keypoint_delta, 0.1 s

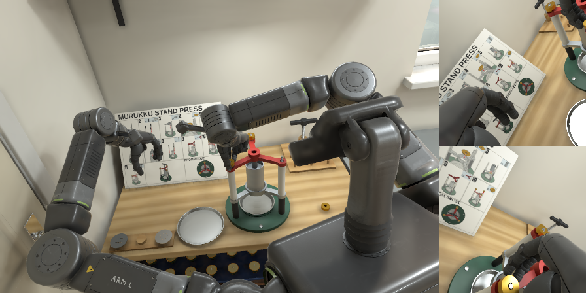R -31 547 692, 0 100 0, 26 0 97, 24, tips 14 27 124, 24 67 125, 7 66 125, -9 41 57, -22 41 51. L -268 525 690, 0 100 0, -47 0 -88, 59, tips 15 -10 124, 24 -84 125, 7 -84 125, -10 -41 66, -21 -39 60. Base. Camera 794, -6 58 82, 99 11 0

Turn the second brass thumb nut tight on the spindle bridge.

R501499500497501497500501505t501498500i500504500m500503500r500500500l500500500 L501499500503499504499499496t500500500i500500500m500500500r500500500l500500500 B500500500
